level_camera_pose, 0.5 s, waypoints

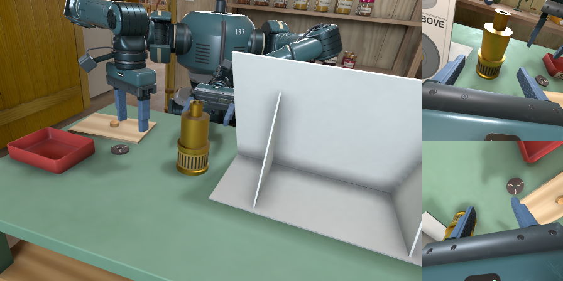R -154 260 588, 0 100 0, -77 0 64, 67. L 9 268 663, -25 25 -94, -97 0 25, 97. Base. Camera 364, 4 45 89, 100 -9 0
R462565397500600500423500564067 L502567416475525406403500525097 B500500500

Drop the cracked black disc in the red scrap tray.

R450579407499600500424500565067 L502567416474525407404500527097
